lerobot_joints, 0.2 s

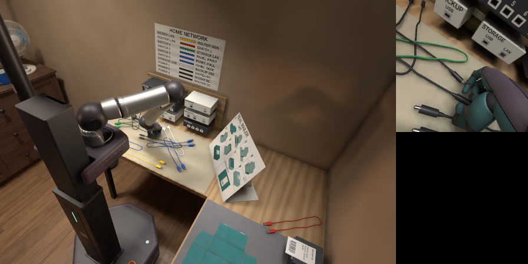R joints 35 83 35 110 10 -38 -48, 497 51 -4, -1 14 -99, 100 5 0, 10, tips 18 29 107, 18 65 108, 6 43 75, -10 40 66, -21 39 60. Torso joints 782. Base. Camera -411 -650 997, 71 29 -64, 45 -89 9
{"j1.pos": 35.1, "j2.pos": 82.6, "j3.pos": 34.9, "j4.pos": 109.9, "j5.pos": 9.7, "j6.pos": -38.0, "j7.pos": -47.5, "grip.pos": 10, "thumb_x.pos": 17.7, "thumb_y.pos": 29.1, "thumb_z.pos": 106.8, "index_x.pos": 17.7, "index_y.pos": 64.8, "index_z.pos": 107.5, "middle_x.pos": 6.1, "middle_y.pos": 43.1, "middle_z.pos": 74.6, "ring_x.pos": -9.6, "ring_y.pos": 40.5, "ring_z.pos": 66.0, "little_x.pos": -20.8, "little_y.pos": 38.9, "little_z.pos": 59.6, "t1.pos": 782.4, "forward.pos": 0.0, "left.pos": 0.0, "turn_left.pos": 0.0}

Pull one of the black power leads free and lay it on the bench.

{"j1.pos": 35.0, "j2.pos": 83.4, "j3.pos": 34.8, "j4.pos": 109.3, "j5.pos": 9.3, "j6.pos": -38.1, "j7.pos": -47.5, "grip.pos": 10, "thumb_x.pos": 18.1, "thumb_y.pos": 29.1, "thumb_z.pos": 106.9, "index_x.pos": 17.0, "index_y.pos": 64.9, "index_z.pos": 107.8, "middle_x.pos": 6.0, "middle_y.pos": 43.3, "middle_z.pos": 74.2, "ring_x.pos": -9.7, "ring_y.pos": 40.7, "ring_z.pos": 66.0, "little_x.pos": -20.5, "little_y.pos": 38.9, "little_z.pos": 59.7, "t1.pos": 782.4, "forward.pos": -0.1, "left.pos": -0.2, "turn_left.pos": 0.0}
